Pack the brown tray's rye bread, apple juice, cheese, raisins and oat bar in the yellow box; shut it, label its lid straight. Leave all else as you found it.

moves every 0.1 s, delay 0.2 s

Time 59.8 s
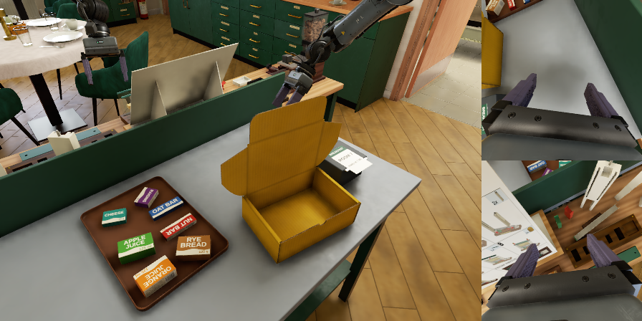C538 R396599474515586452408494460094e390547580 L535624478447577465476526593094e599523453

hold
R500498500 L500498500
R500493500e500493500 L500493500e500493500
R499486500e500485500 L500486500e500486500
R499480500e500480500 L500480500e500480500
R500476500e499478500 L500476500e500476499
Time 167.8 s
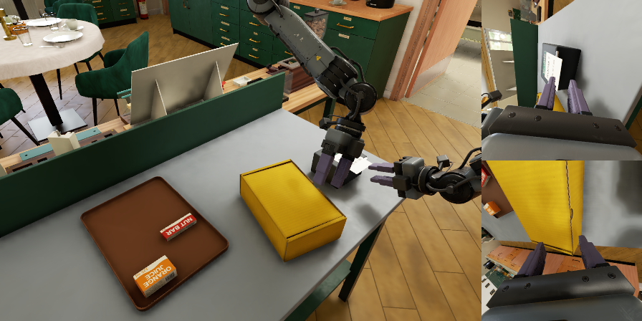C538 R555625385469584454577550540065e520540472 L595634409450547572527588461027e645526338

hold
hold
R500500500
hold
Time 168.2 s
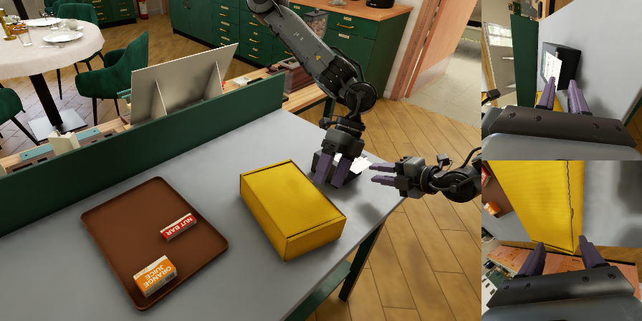C538 R555625385469583454577550540065e519540472 L595635409448547571528588462027e647527340

hold
L496500505500499500500
L491501510
L490501512500499500500
L492501510
L494501509
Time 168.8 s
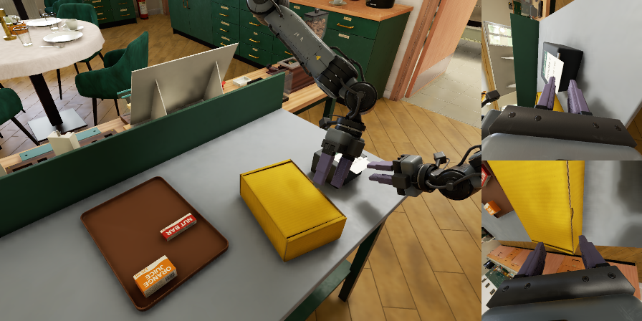C538 R555625385469583454577550540065e519540472 L593635411448547571528588462027e646528341

L493501509
L493501508
L495501507
L497501505
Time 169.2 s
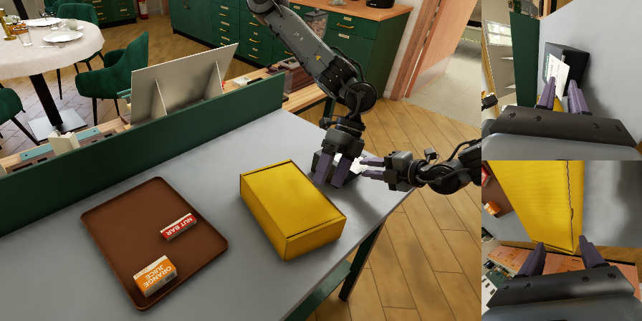C538 R555625385469584455577550540065e519540472 L590635416447547571529588463027e645530342

hold
hold
hold
L500500499500500500497
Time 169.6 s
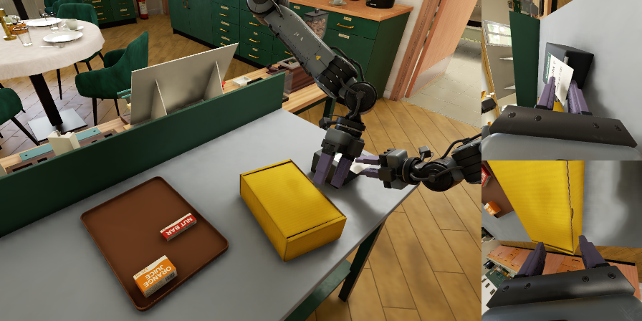C538 R555625385469583454577550540065e519540472 L588636418447547571529588463027e645531343

hold
L500500500
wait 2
L500500500500500500497
hold
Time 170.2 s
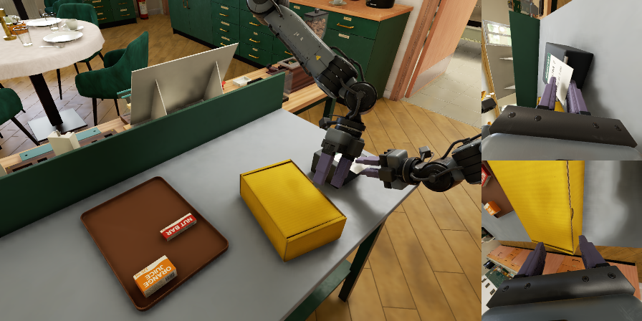C538 R555625385469583454577550540065e519540472 L588636417447547571529588462024e645531343

L500500500500500500497
hold
L500500500500500500497
hold
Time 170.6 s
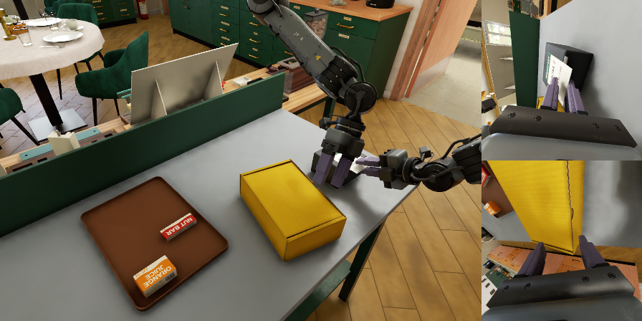C538 R555625385469583454577550540065e519540473 L588636417447547571529588462018e645531343

L500500500500500500497
hold
L500500500500500500497
hold
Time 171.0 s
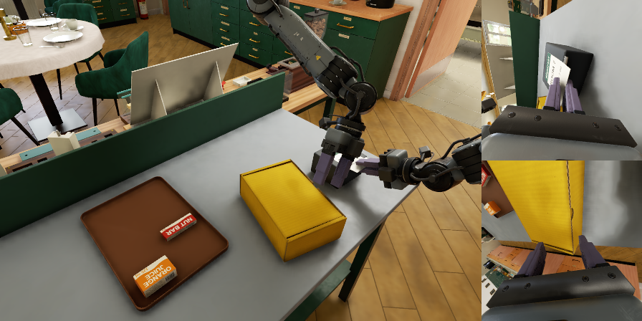C538 R555625385469583454577550540065e519540473 L588636417447547571529588463012e645531343

L500500500500500500497
hold
hold
hold
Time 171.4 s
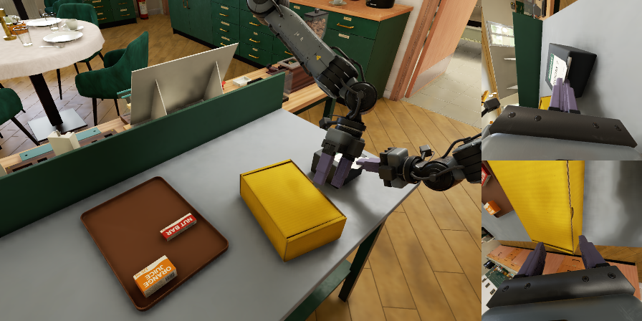C538 R555625385469583454577550540065e519540472 L588634418447545571527589464001e645531343

hold
R497499502502496501497 L502501498
R493498505504492501500 L502495497
R489497506506488502500 L503489496497499498500
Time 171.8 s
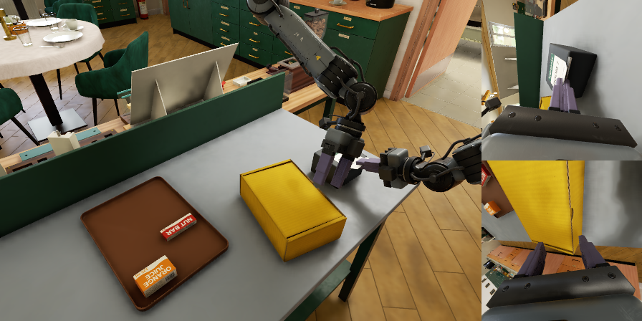C538 R555625385469584455576550541065e520540472 L588634418447545572527590464000e645531343

R489496506507485503500 L504484494498499499500
R488497508508485503500 L504481496501500501500
R488497508508485503497e488493504 L503479495504500503500e503488490
R489497508507484504500 L504477494507500505500
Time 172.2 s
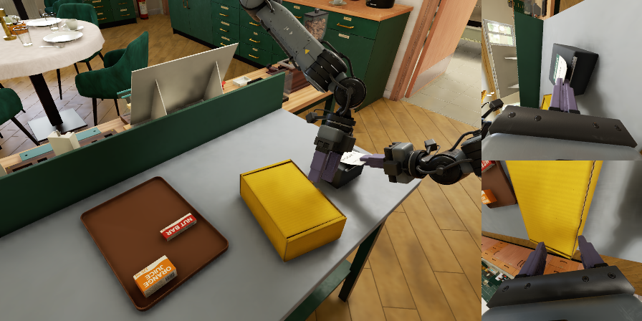C538 R551624388475587457564548559062e515538476 L589629416447547570529588463000e647527340

R489496506507484504497 L503476492507499506500
R489497508507484505500 L497480492506495505500
R489497507507484505497 L490485492505492504500
R489498508506484506500 L484491493503489502500
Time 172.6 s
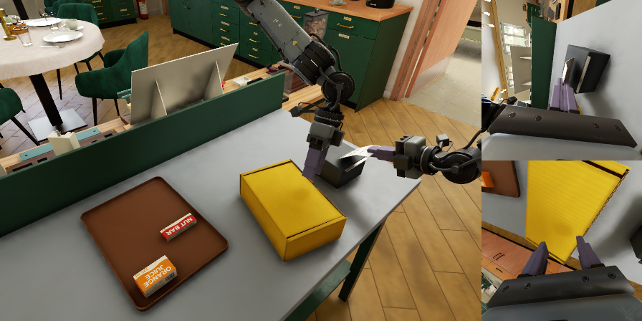C538 R545622391479590461545544578056e509535477 L590619413442537573522593471000e649521336

R488497508506485506497 L482496493501488501500
R487498510506485506500 L481499494500488500500
R486498510505484506497 L480500493500487500500
R486498510504484507500 L480500492500487500500
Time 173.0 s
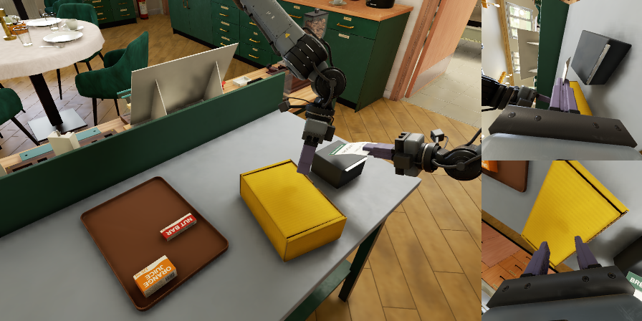C538 R540621395480591465520539590050e505531476 L583615410430533564524595478000e653521338

R486499511504484507497 L481500493499487500500
R486499511504484507500 L481500492499487501500
R485499512503484507497e485481498 L481501492500488501500
R484500513503484507500e485479498 L481501492500488500500
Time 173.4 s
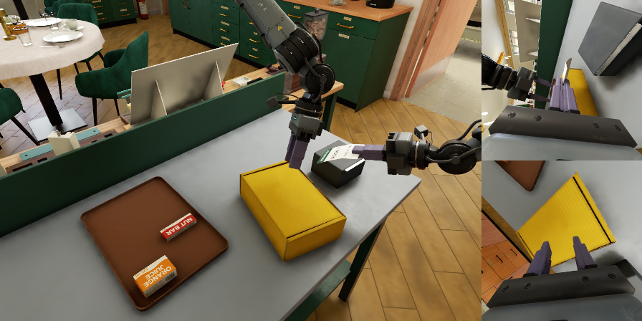C538 R534620399479591465493534594044e499525476 L575615406419533549528594482000e655524342

R484501513502484507497 L481500492500487500500
R486501513502484507500 L482500493500487500500e500510511
R487501513502484507497 L482500493500488500500
R486502512501484507500e490486503 L482499491499488500500
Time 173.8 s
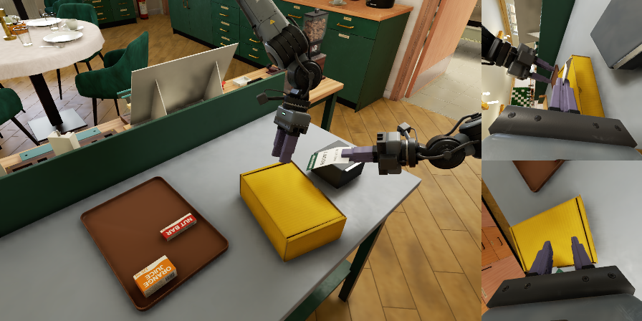C538 R527620405478590463467529590038e492516475 L566616403411533533530595488000e657528348

R487502512500484507497e491490509 L483500492500487500500
R488503512500484507500e492492511 L483500493500487501500
R489503511500484508497e493493510 L483500493499488501500
R491503509499484508500e494495509 L484501492500488500500
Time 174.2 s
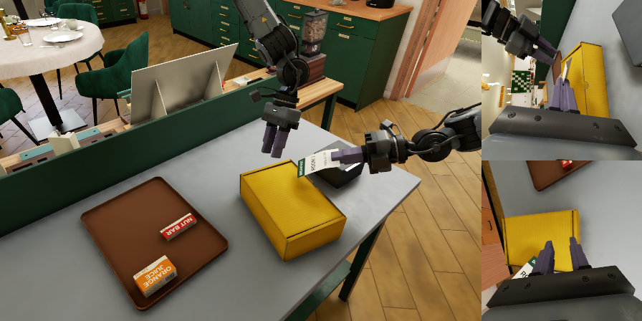C538 R521621410477588458443523579032e488510477 L559615399407532515532595494000e656533353

R494503507498483507497e495496508 L484501492500487500500
R495502505498483507500e497497506 L484501492500487500500
R497502503498484507497e498499505 L485502493500488500500
R500503499498484507500e500502504 L486503493500488500500
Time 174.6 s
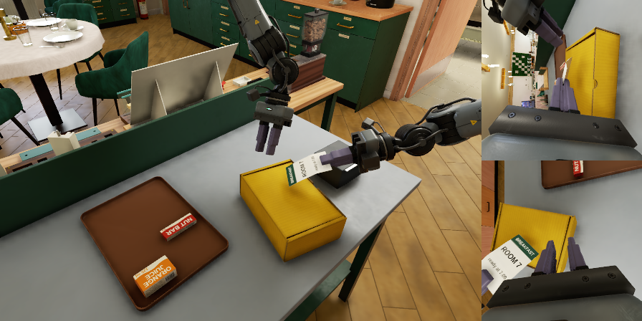C538 R517622414479585451423516561026e485508481 L551616396405532497532595499000e655538361

R503502496497483507497e501504503 L485503493500487500500
R506501491496484507500e502505501 L484503493499487500500
R509500487496484506497e504507500 L485503493499488500500
R513498479496484506500e506510500 L486504493500489500500
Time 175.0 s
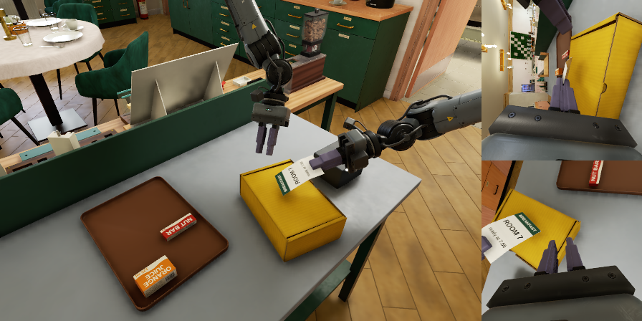C538 R518623413483581443409509539020e485508482 L545617392407532479531595505000e652544370

R515498475496484506497e507512500 L486504493500489500500
R514498478496487505500e506512501 L489503495500491500500
R510498485497491503497e505509503 L493502497500495500500
R505499492e503505502 L497501498500498500500
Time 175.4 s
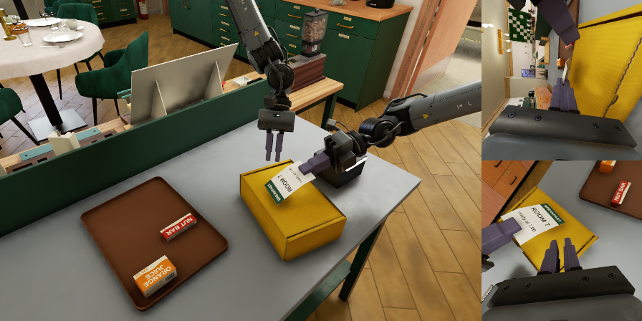C538 R524623404491576435401502516014e487512482 L539619389412531464530595510000e647549381

R501500497500499501497e501502501 L499500500500499500500
hold
R500500501500500500497
hold
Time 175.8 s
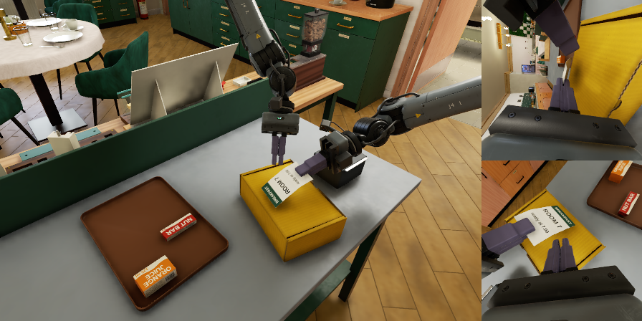C538 R526622401493574433401500510006e489515483 L537619388414531461529595511000e645550384

hold
hold
R500501496 L502508500
R500502492e503506501 L504515501501499501500
R500504488500499500500e506510504 L505518502
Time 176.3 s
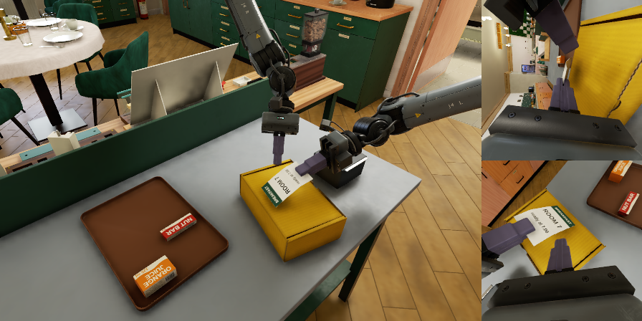C538 R526622401493574433401500510000e489515483 L537619389414531461530595511000e645550384

R499505486e508512504 L506517503501499501500
R499505484500499500500e508513503 L506514502
R499505486e508513503 L506513502
R499504490e507510503 L506511502
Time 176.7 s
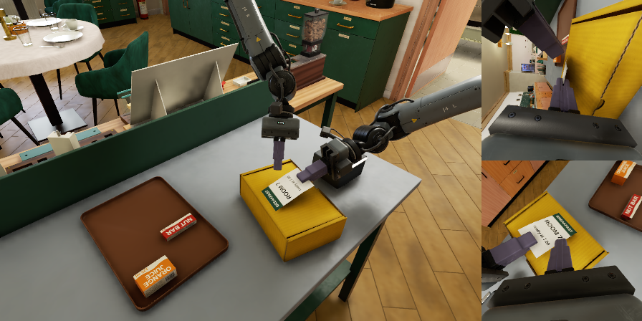C538 R525624396493574433400500510000e491519484 L539626389414531460528595513000e643552388

R499502493e505507502 L505509502
R500501496500499500500 L503506501
hold
L500500500
